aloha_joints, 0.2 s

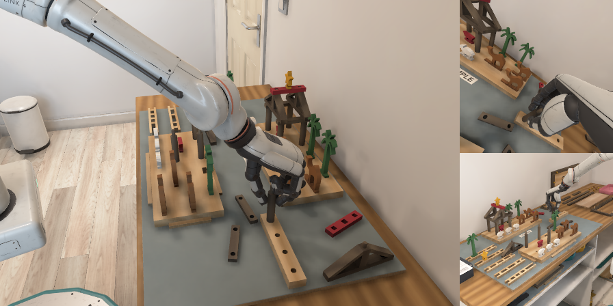R joints 32 25 100 22 24 -45, 658 -300 107, 0 1 -100, 96 -27 0, 12, tips 22 48 177, 34 79 178, 9 83 178, -14 57 94, -30 55 85. Torso joints 501. Base. Camera 280 -807 630, 40 74 -54, 88 -48 -1
[0.551, 0.439, 1.749, 0.377, 0.423, -0.781, 0.09, 0.022, 0.048, 0.177, 0.034, 0.079, 0.178, 0.009, 0.083, 0.178, -0.014, 0.057, 0.094, -0.030, 0.055, 0.085, 0.501, 0.000, 0.000, 0.000]

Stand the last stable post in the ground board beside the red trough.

[0.551, 0.427, 1.744, 0.353, 0.440, -0.764, 0.00, 0.022, 0.049, 0.177, 0.034, 0.080, 0.177, 0.009, 0.079, 0.178, -0.014, 0.057, 0.094, -0.030, 0.056, 0.084, 0.501, 0.000, 0.000, 0.000]
